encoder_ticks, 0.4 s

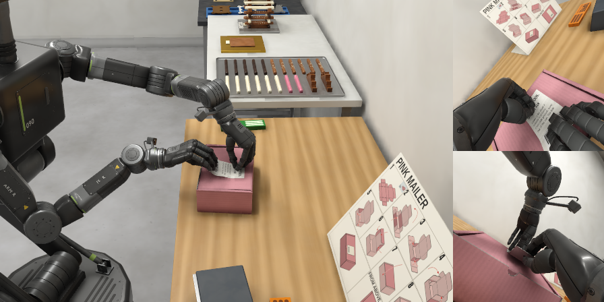R joints 31 -1 -46 96 -46 -40 56, 586 84 103, 80 21 -56, 54 14 83, 0, tips 15 44 124, 21 55 125, 5 55 125, -12 51 122, -27 53 109. L joints 77 23 -60 71 53 -72 30, 656 110 94, -6 -7 -100, -98 21 5, 0, tips 14 -42 123, 21 -51 125, 4 -49 124, -12 -51 122, -28 -53 109. Torso joints 237. Base. Camera 954 -1036 896, -23 81 -54, 96 28 0
2398,2036,1530,3135,1523,1592,2690,0,15,44,124,21,55,125,5,55,125,-12,51,122,-27,53,109,2919,2312,1369,2857,2654,1226,2389,0,14,-42,123,21,-51,125,4,-49,124,-12,-51,122,-28,-53,109,237,0,0,2048

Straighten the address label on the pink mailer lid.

2403,2036,1531,3134,1529,1590,2686,1,15,42,124,21,57,125,5,57,125,-12,53,122,-27,55,109,2916,2312,1368,2856,2654,1227,2389,0,14,-44,123,22,-50,125,4,-49,125,-12,-51,122,-28,-54,109,236,0,0,2048
